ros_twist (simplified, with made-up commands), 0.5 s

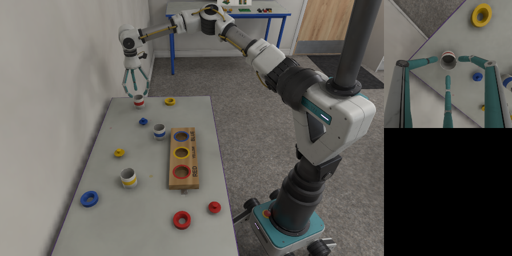R 555 -683 90, 0 0 -100, 0 100 0, 62, tips 0 -37 199, 33 19 199, -33 19 199. Base. Camera 667 402 745, -27 -71 -65, -94 35 0

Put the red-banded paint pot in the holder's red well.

twist: {linear: {x: 0.001, y: 0.000, z: -0.066}, angular: {x: 0.00, y: 0.00, z: 0.00}}
gripper: {position: 0.053}
thumb: {thumb_x: 0.000, thumb_y: 0.010, thumb_z: 0.000}
index: {index_x: -0.009, index_y: -0.005, index_z: 0.000}
middle: {middle_x: 0.009, middle_y: -0.007, middle_z: 0.000}
cmd_vel: {linear: {x: 0.000, y: 0.000}, angular: {z: 0.000}}
